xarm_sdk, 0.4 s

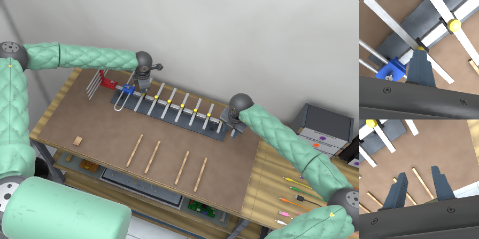R 785 -118 222, 0 0 -100, -11 -99 0, 40. L 812 338 142, 0 0 -100, -71 -71 0, 0. Camera 48 -202 1455, 47 21 -86, 50 -86 7
right.set_servo_cartesian([785.1, -118.1, 222.2, 179.9, 0.1, -6.6])
right.set_gripper_position(309)
left.set_servo_cartesian([812.1, 338.4, 142.3, 179.8, 0.2, -45.0])
left.set_gripper_position(0)

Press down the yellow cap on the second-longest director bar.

right.set_servo_cartesian([784.2, -118.0, 224.2, 180.0, 0.0, -6.5])
left.set_servo_cartesian([822.2, 282.6, 151.0, 179.8, 0.1, -45.0])
